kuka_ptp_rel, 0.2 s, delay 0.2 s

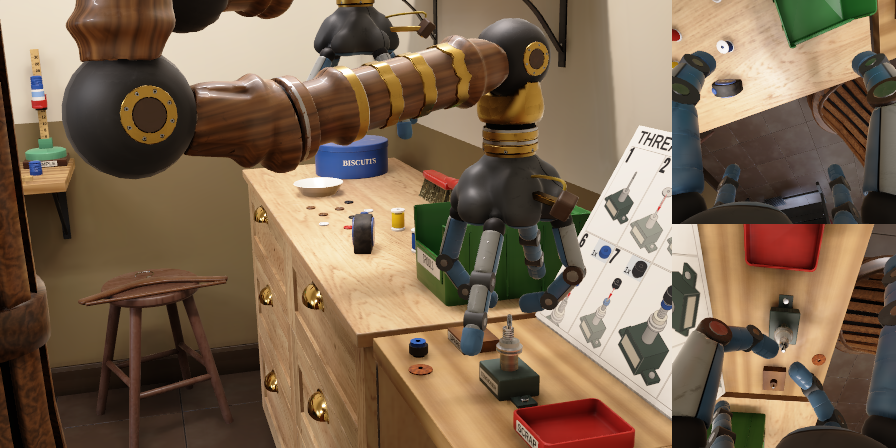R joints -11 -12 18 110 4 -98 -123, 445 -314 99, 0 0 -100, -44 90 0, 25, tips 0 -22 162, 135 0 166, 0 22 162, -132 0 169. L joints -73 41 88 107 -43 -104 63, 586 131 259, 0 0 -100, 0 -100 0, 195, tips 0 110 179, 110 0 179, 0 -110 179, -110 0 179. Torso joints 631. Camera -255 -940 444, 57 78 -25, 80 -60 -4

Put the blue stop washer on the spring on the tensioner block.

R: PTP_REL {A1 -1.78, A2 -0.80, A3 -3.64, A4 -0.28, A5 -0.60, A6 1.24, A7 5.22}
R: GRIP(26.2)
R: SET_ring({ring_x -2.4, ring_y 0.0, ring_z -1.6})
